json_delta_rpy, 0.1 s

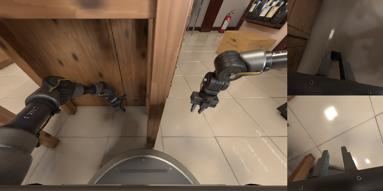R 451 -299 285, 0 0 -100, -26 -97 0, 30. L 617 176 56, 5 -32 -95, -99 -15 0, 21. Base. Head 0 46. Camera 131 0 738, 70 0 -72, 0 -100 0

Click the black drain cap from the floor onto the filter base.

{"left": {"position": {"x": -12.5, "y": -7.6, "z": 10.8}, "rotation": {"roll": 1.8, "pitch": 0.2, "yaw": -0.9}, "grip": 0.00}}
